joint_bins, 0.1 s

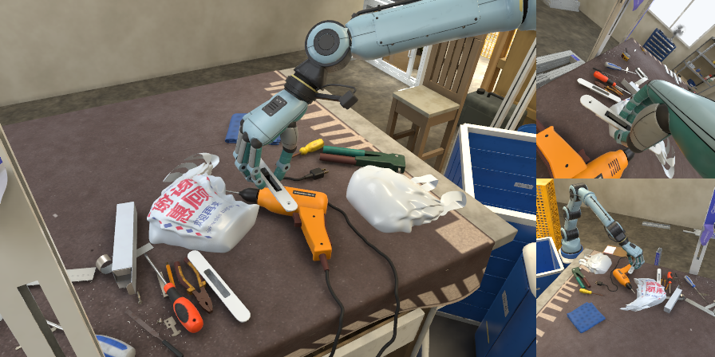R joints 79 23 5 80 33 44 -55, 495 -734 149, 4 -3 -100, 74 -67 5, 22, tips 18 35 148, 25 75 149, 5 74 149, -15 73 145, -33 71 130. Camera 1077 -539 627, -74 -25 -62, -32 95 0

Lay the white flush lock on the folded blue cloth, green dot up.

133 129 128 127 121 124 141 15 128 128 128 128 128 128 128 128 128 128 128 128 128 128 128
